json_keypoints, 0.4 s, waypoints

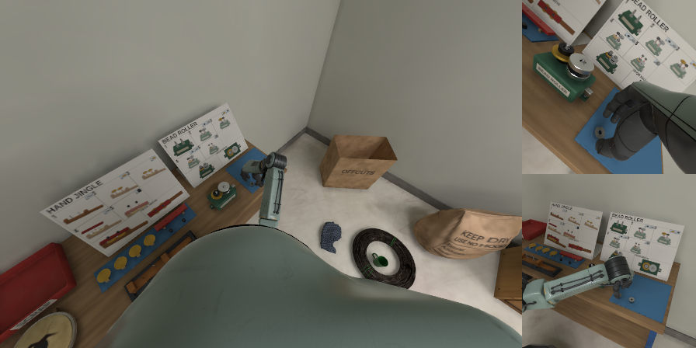R 599 -73 52, 0 0 -100, 74 67 0, 43, tips 20 25 149, 31 87 150, 8 87 150, -13 48 79. Camera 100 -15 842, 55 -12 -82, -21 -98 0
{"arm": {"points": [598.7, -72.8, 172.2, 575.4, -94.2, 52.1, 622.2, -51.4, 52.2], "thumb": [19.7, 24.9, 148.8], "index": [31.0, 87.5, 149.9], "middle": [7.9, 87.4, 149.9], "ring": [-13.4, 48.3, 79.4]}}

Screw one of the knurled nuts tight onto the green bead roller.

{"arm": {"points": [599.0, -72.8, 144.7, 577.6, -92.4, 24.7, 620.6, -53.2, 24.7], "thumb": [19.8, 29.1, 148.7], "index": [30.5, 85.8, 149.8], "middle": [7.9, 85.5, 149.9], "ring": [-13.4, 48.3, 80.4]}}
